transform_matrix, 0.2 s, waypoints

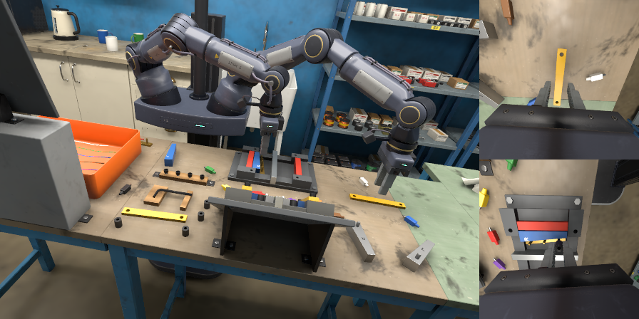R 356 318 63, 0 0 -100, -99 -10 0, 14. L 458 660 59, 0 0 -100, -100 4 0, 33. Base. Camera 1128 301 487, -85 -6 -52, -13 99 10
right matrix: 0.103 -0.995 -0.001 0.356 -0.995 -0.103 0.000 0.318 0.000 0.001 -1.000 0.063; gripper: 0.014
left matrix: -0.037 -0.999 0.003 0.458 -0.999 0.037 0.002 0.660 -0.002 -0.003 -1.000 0.059; gripper: 0.033
base: 0.000 0.000 0.000

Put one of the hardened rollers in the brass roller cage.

right matrix: 0.103 -0.995 -0.001 0.356 -0.995 -0.103 0.000 0.319 0.000 0.001 -1.000 0.060; gripper: 0.000
